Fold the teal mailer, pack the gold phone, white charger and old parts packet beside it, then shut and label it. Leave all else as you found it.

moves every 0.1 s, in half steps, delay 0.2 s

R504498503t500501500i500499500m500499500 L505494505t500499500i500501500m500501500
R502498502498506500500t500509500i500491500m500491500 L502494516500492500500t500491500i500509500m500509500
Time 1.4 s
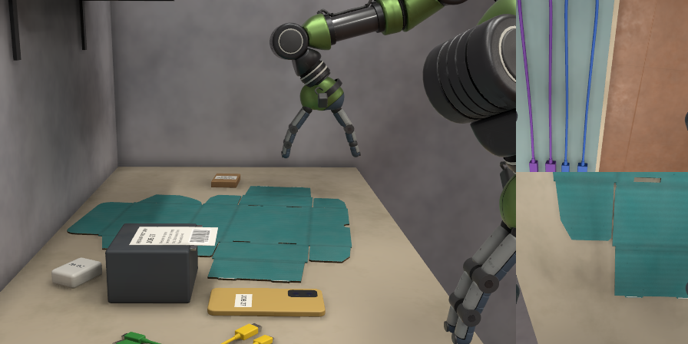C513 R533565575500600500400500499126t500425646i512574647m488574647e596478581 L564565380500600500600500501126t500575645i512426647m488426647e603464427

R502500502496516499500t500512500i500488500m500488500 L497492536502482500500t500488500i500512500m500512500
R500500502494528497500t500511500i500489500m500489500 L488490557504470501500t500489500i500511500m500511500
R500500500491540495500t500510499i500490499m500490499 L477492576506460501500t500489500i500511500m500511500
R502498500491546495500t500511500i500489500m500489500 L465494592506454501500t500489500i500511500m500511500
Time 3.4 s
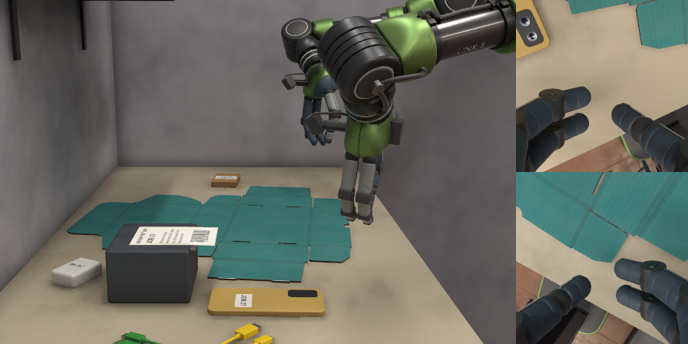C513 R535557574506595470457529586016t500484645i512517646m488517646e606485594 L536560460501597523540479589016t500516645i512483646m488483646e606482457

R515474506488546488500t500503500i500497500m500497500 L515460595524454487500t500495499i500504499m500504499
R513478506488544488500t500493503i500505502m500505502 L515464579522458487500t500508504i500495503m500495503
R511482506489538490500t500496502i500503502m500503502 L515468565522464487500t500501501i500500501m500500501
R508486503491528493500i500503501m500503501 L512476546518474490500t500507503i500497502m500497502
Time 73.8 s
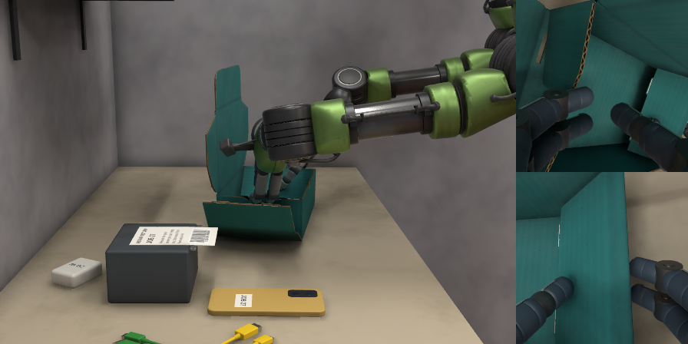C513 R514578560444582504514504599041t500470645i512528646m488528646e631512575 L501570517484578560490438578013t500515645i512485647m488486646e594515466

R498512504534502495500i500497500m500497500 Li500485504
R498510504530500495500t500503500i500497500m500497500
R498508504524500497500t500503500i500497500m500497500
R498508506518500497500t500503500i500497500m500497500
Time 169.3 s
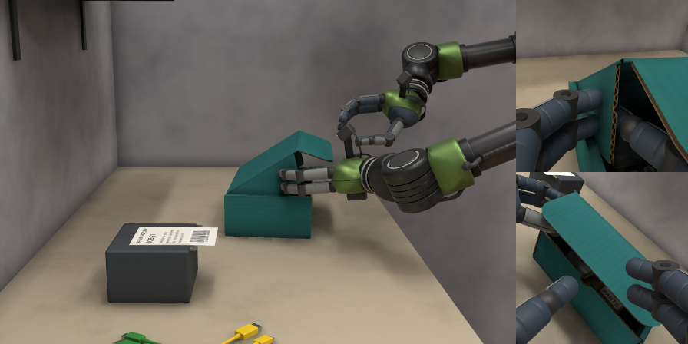C513 R545548545416534458446445564037t500473646i512527646m488526646e664496568 L513565512409516539540500592000t500508644i512493645m488493646e628509460

R439468476530458509500
R439476476530458509500
R441484478530458509500 L500504502t500483491i500514494m500512494
R447494480530458509500 L508502504500498498500t500494497i500505498m500504498
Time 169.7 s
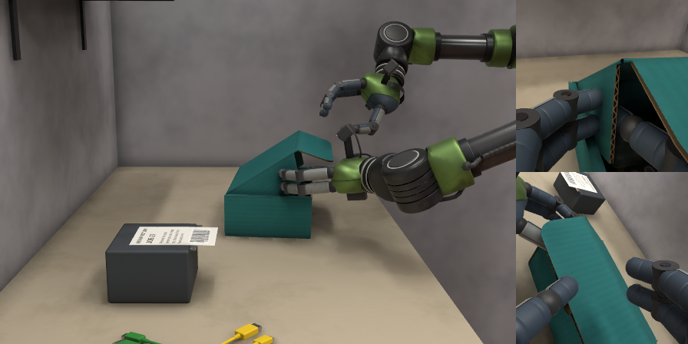C513 R536542540425537445438433540037t500473646i512527646m488526646e653504574 L513565512409516539540500592000t500508644i512493645m488493646e628509460

R454502485528462509500 L516500506500496498500t500501500i500499500m500499500
R466518491520472507500 L522500507498494496500t500502500i500498500m500498500
R478528495512484504500 L522498503498494496500t500503500i500497500m500497500
R488526498 L516498500498496496500t500504500i500497500m500496500
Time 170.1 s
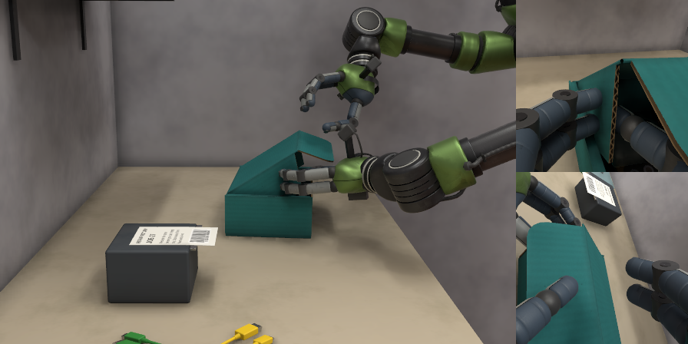C513 R527541537437543436435425513037t500473646i512527646m488526646e637510576 L514565512409516538539500592000t500509645i512492645m488492646e629509459

L510498500t500509500i500491500m500490500
Li500491500
Rt500499500 Li500494501m500494500
hold
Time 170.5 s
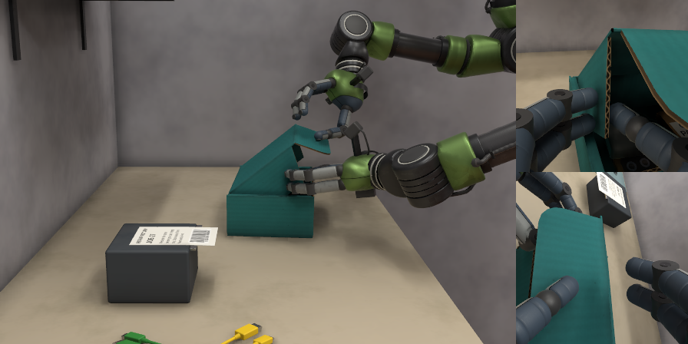C513 R525544536440545434436423505036t500473645i512527646m488526646e632512577 L517565512408518536536500593010t500514645i512487645m488487646e631508456

Lt500502501i500499501
hold
hold
Rt500498500 L500500500
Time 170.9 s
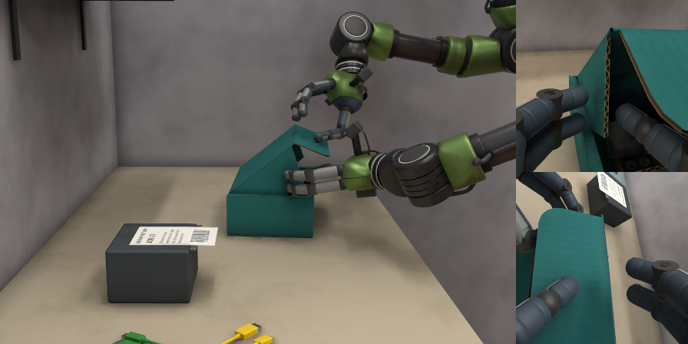C513 R524545536440546434436423505036t500473645i512527646m488526646e632512577 L517565512408519536536500593022t500519645i512481646m488481646e631508456

hold
L498502500
hold
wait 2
R500510500t500499501 L518498501498494494500
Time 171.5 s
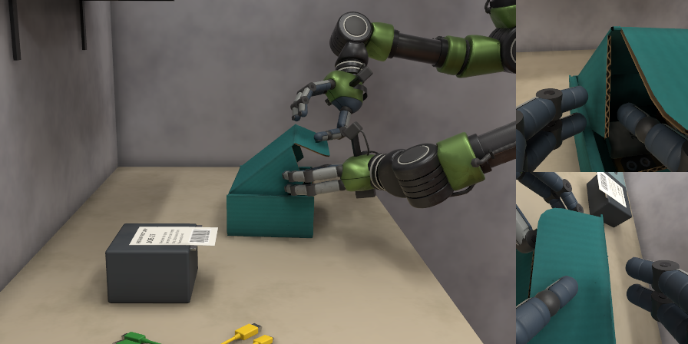C513 R524545536440546434436423505037t500472645i512527646m488526646e632512577 L516565512408519536536500593023t500521646i512481646m488481646e631508456

R498518500 L538496499496488488500
Rt500498501 L558490498494484484500
R500510500 L566488490495482480500t500495500i500504500m500503500
L565494474495484474500i500505500m500504500
L557502458499486468500t500498499i500501500m500501500
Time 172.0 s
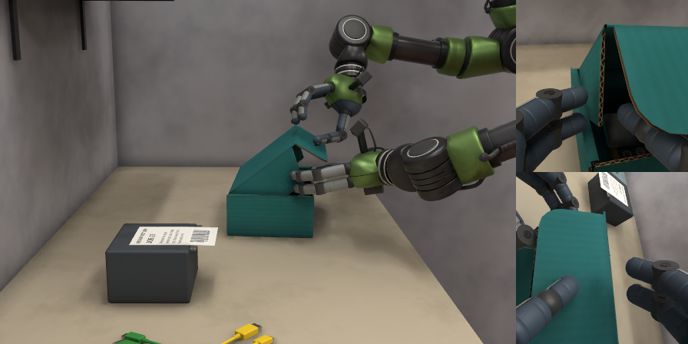C513 R524547536440546434436423505036t500473646i512527646m488526646e632512577 L521565512408524531532500595023t500521646i512481647m488481646e634506451

L536502447503488464500t500494498i500504499m500504499
L512496444505490462500t500499500i500501500m500502500
L482488445507492458500t500495499i500504499m500503499
L455480451509494454500t500492497i500506498m500505498
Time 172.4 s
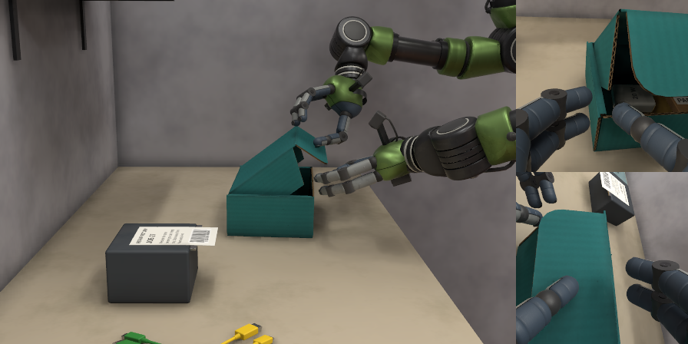C513 R524547536440546434436423505036t500473646i512527646m488526646e632512577 L530564507411539523524497597016t500516645i512484646m488484646e642500443

L425476458510498450500t500501501i500500501m500500501
Rt500498500 L401472467512502448500i500498501
Rt500498500 L383474478512506448500t500506502
L370476492514510448500
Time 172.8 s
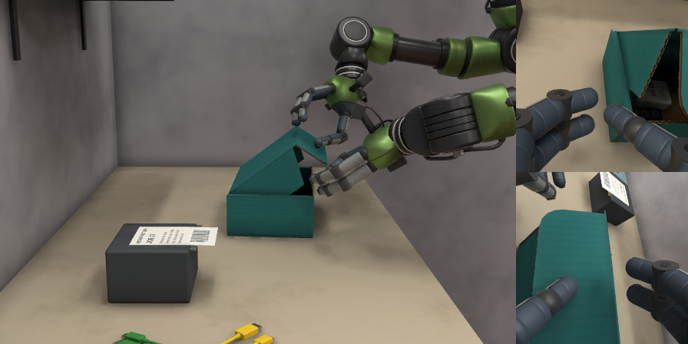C513 R524547536440545434436423505037t500472646i512527646m488526646e632512577 L525562500421557523519486597005t500510643i512489645m488488645e645501461

L364480514516512450500
L363486534517514453500
L366496556517516453500
Rt500499500 L374506570519518455500
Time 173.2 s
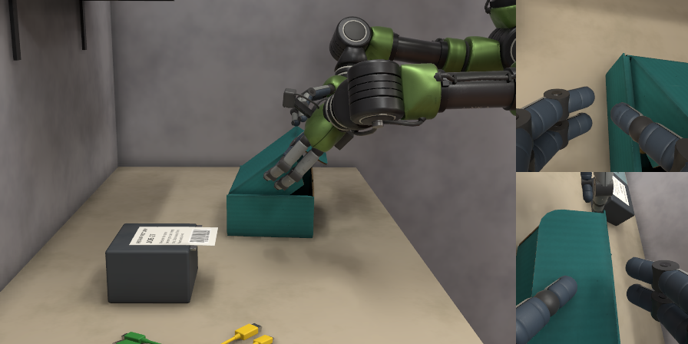C513 R524547536440546434436423505038t500472646i512527646m488526646e632512577 L506559498441574532518474595013t500516645i512486647m488485647e621512467

R500500500 L389516581519518455500
L405528587519516455500
L429540590519516457500
Rt500500501 L453548589517514459500
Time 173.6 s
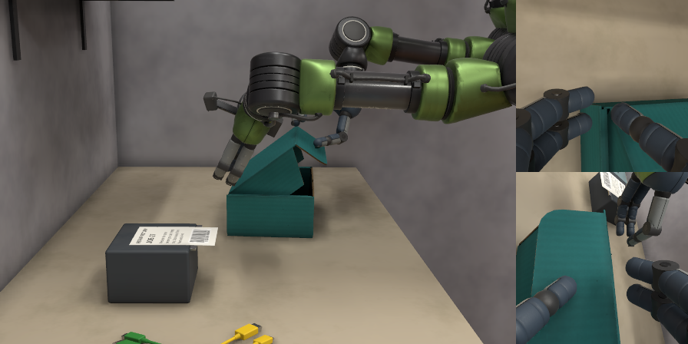C513 R524547536440546434436424505038t500471645i512527646m488526646e632512577 L485560508464582544518460590013t500516645i512485647m488485647e588514466

Rt500501500 L484552582515512464500
L508552570513510470500
L530544553509506480500
L543532535
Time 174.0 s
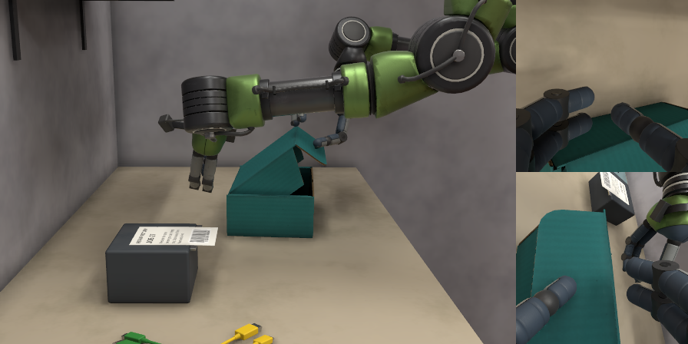C513 R524547536441546434436424505038t500471646i512527646m488526646e632512577 L476567522488583555514447584013t500516645i512485647m488485647e564509469

L537518521
hold
hold
hold
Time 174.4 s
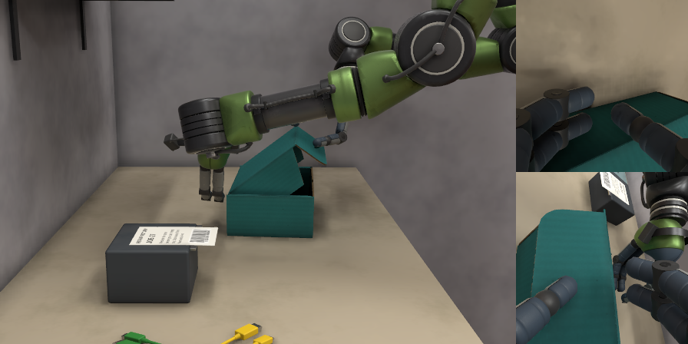C513 R524547536440546434436423505037t500472645i512527646m488526646e632512577 L481573530497582558512443581013t500516645i512485647m488485647e561508471

L502500500
hold
hold
hold
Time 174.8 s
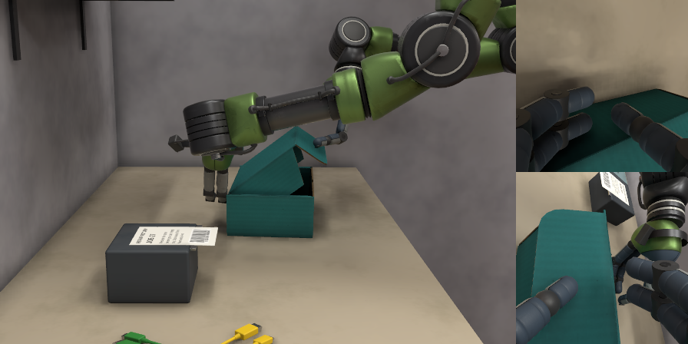C513 R524547536440546434436424505037t500472645i512527646m488526646e632512577 L482574530497582558511443581013t500516645i512485647m488485647e562508471

hold
L502498498
hold
hold
L502498500
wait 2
R500510504 L506498502
R498518506500498500500 L508498502500498500500
R492526508
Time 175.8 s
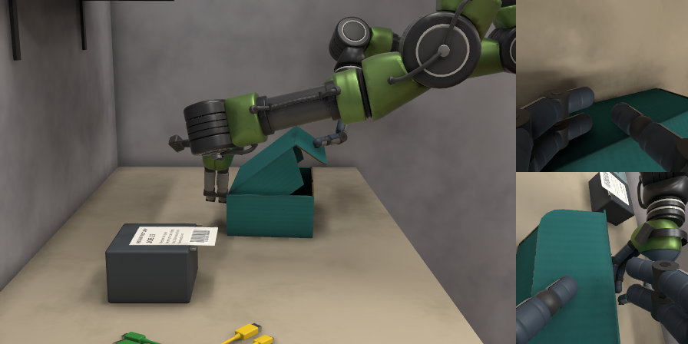C513 R524547536440546434436423505037t500472645i512527646m488526646e632512577 L483574530497582558512443581013t500516645i512485647m488485647e563508471

R486528506 L506500502
R484528504 L504500502
R484526504t500499501
R488526502
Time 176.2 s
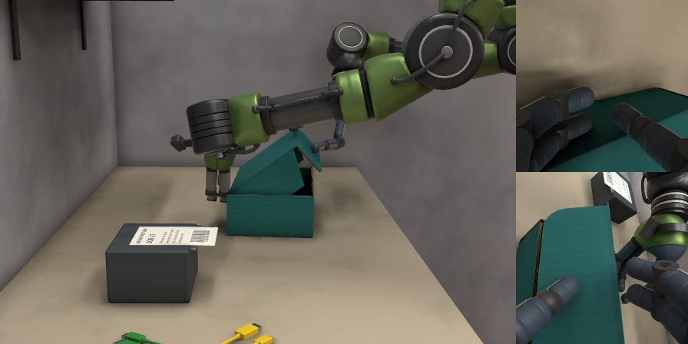C513 R523550537441546433436424505036t500473645i512527646m488526646e631512576 L483573530496582558511443581013t500516645i512485647m488485647e564509471

R492526502
R498530500
R502534500t500499500 Lm500500499
R504536500
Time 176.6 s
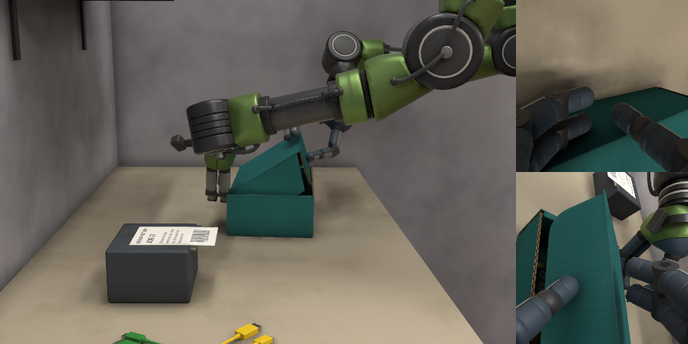C513 R521555537441546433435424505036t500473646i512527646m488526646e628513576 L483573530496582558511443581014t500516645i512485647m488485647e564509471

R504536500
R506532500
R506528500
hold
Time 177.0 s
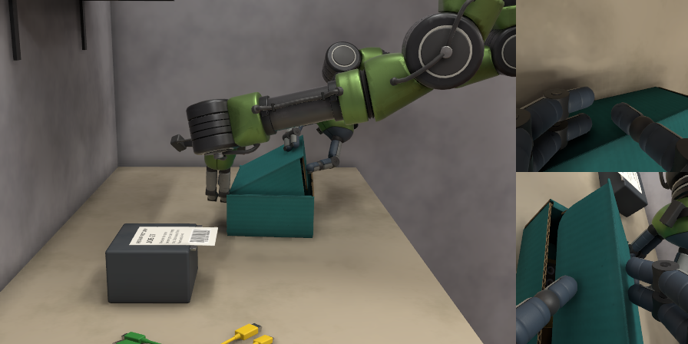C513 R521560537441546433435424505038t500472646i512527646m488527646e628513576 L483573531497582558511443581014t500516645i512485647m488485646e564509471

R504510500 Lm500500501
Rm500498500
Rt500502499m500497500 Lm500501501
hold
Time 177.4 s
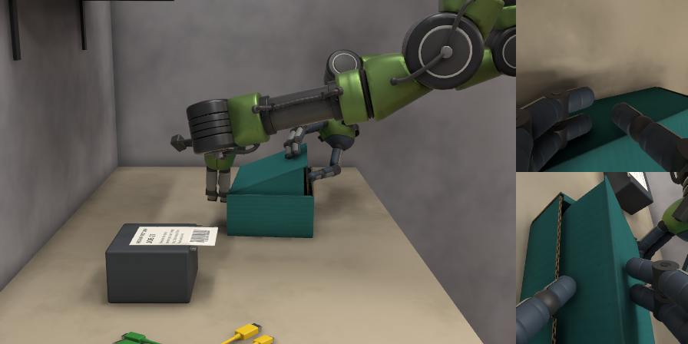C513 R522563537441546433436424504039t500471646i512527646m488528646e629513576 L483573531497582558511443581014t500516645i512485647m488485646e564509471

Rm500496500
R502500500500500498500m500499500
R510496500498500488500t500501500
R520496499499500474500t500499500i500501500m500501500
R526502499497500466500t500497500i500503500m500502500 Lm500502499
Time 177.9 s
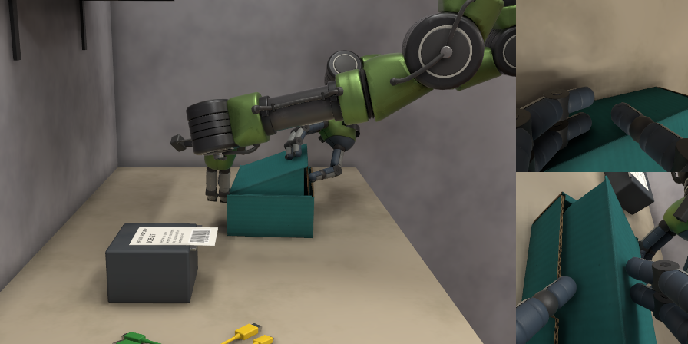C513 R522564537441546433435424504039t500471645i512527646m488529647e629512576 L483574530497582558511443581014t500516645i512485647m488485647e563509471

R528514499497500464500t500499500i500501500m500499500 Lm500501499
R522530499499500472500t500498500i500502500m500499499
R518540499499500480500t500495500i500506500m500500499 Lm500499500
R512542498t500494500i500507500m500501499
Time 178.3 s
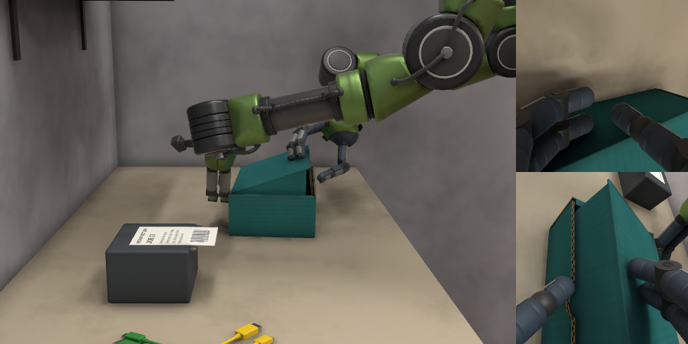C513 R526565537450554433423436506045t500469645i512528646m488536648e627513576 L483574531496582558511443581013t500516645i512485647m488487646e564509471

R508540498i500506500
R504534500
R502526500
Rm500498500
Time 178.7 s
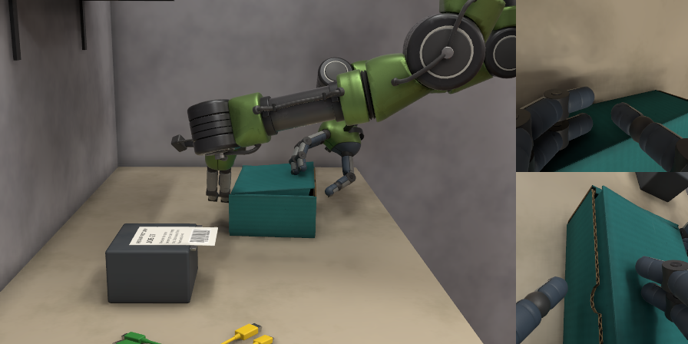C513 R527571537453557432419441506055t500464645i512534646m488538647e624513576 L484574531496582558511443581013t500516645i512485647m488486646e564509471

R502508500m500497500
hold
hold
Rm500496500
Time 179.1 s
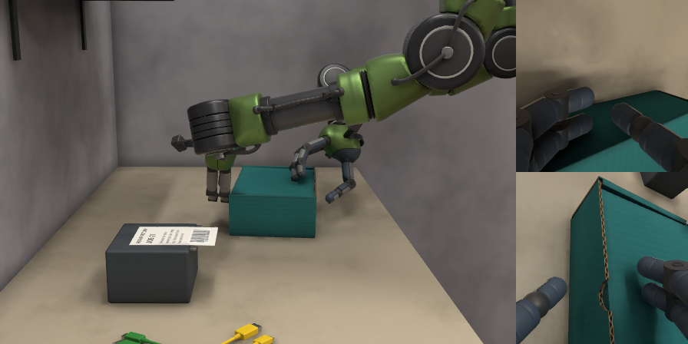C513 R528574537453557432419441506056t500464645i512535646m488538647e624514576 L483574531496582558511443581013t500516645i512485647m488486646e564509471

hold
L500498500
R502492500m500495499 L494492498
R504480500 L488482496
R508460498m500495499 L482460491
R512442498t500504500i500496500m500495500 L480436487498502502500t500504500i500496500m500495500
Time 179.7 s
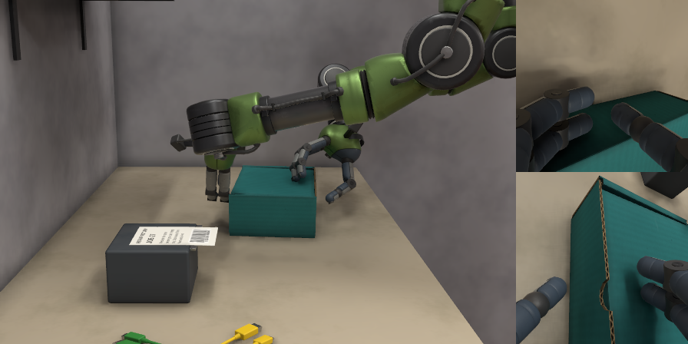C513 R528573537453557433419441506055t500464645i512535646m488536646e624514576 L483573530496582558511443581013t500516645i512485647m488486646e564509471

R512438500498508492500t500512500i500488500m500489501 L485428480490506510500t500506500i500493500m500493500
R508442504496516484500m500489501 L491434474479512519500t500506500i500494500
R502452508493526476500t500512500i500488500m500489501 L497448464469516527500
R496462512491532470500t500512500i500488500m500488500 L501460458465518531500
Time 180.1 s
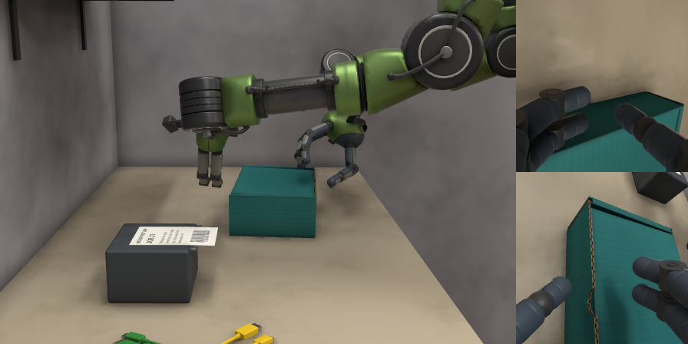C513 R529565537453558433418443508041t500470645i512529647m488528646e626513576 L480564528495583556514446583022t500520645i512481647m488481646e563509471

R490472516491534466500t500504499i500497499m500497499 L505472452465520531500
R483478518491536466500t500511496i500491497m500491497 L510480448465520531500
R479484519491536466500t500502500i500499500m500499500 L514490444463520531500
R477490521491536464500t500509497i500493498m500492498 L518496441463520531500
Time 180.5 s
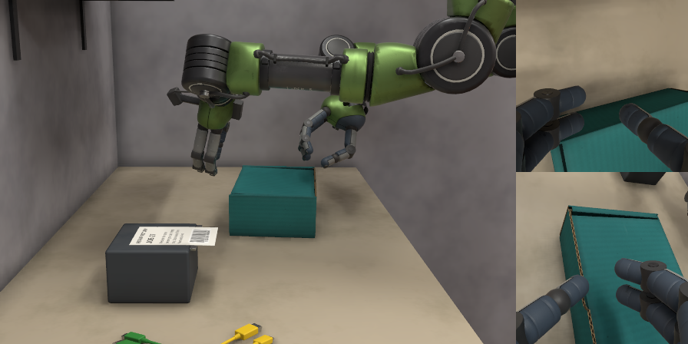C513 R528560539452563439413458525020t500481645i512518646m488518646e626513576 L479558521485590541530465589026t500522645i512479647m488479646e567510470

R475492523491536464500t500514494i500488496m500488496 L522502439463522531500
R473494525491536464500t500498501i500501501m500501501 L524506437463522531500
R471496525491536464500t500503500i500497500m500497500 L526510435463522531500
R469498527491536464500t500490505i500506503m500506503 L528512433465522533500
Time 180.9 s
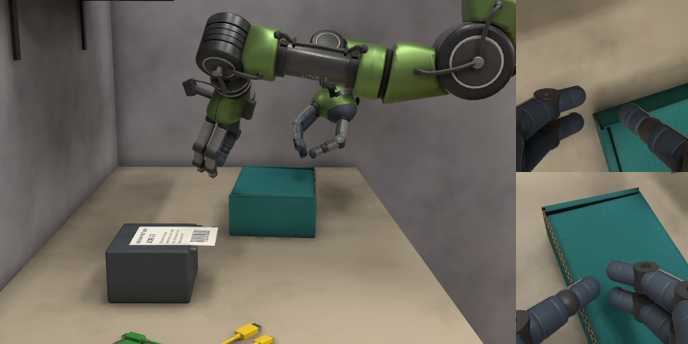C513 R524558543454570445413477544000t500493641i512509643m488509643e621514575 L482558511473593524544490589026t500522645i512479647m488479646e573512470

R467498529491536464500t500501500i500499500m500498500 L528516433465522533500
R467498529493536464500t500495503i500503502m500504502 L530518431465522531500
R467498531493536464500m500503501 L530518431463522531500
R467500533493536464500 L530520431463520531500
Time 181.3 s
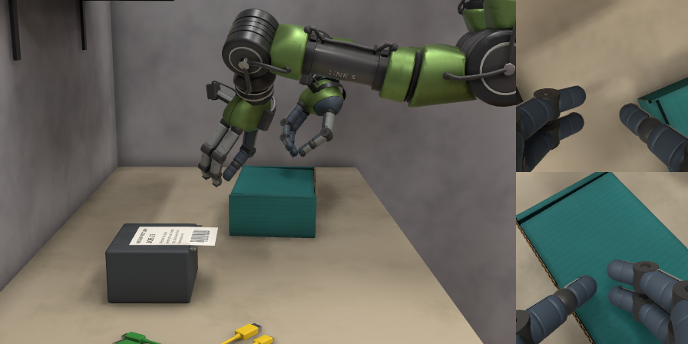C513 R519558547458576451421497561007t500488644i512512645m488511646e615515575 L486560500459590510554515582026t500522645i512479647m488479646e583514468

R465498535491536464500t500498500 L528520431463520533500
R467498537491536464500 L528520429463520533500
R467496539491534464500 L528520429463520533500
R467494541491534464500 L528518429463520533500
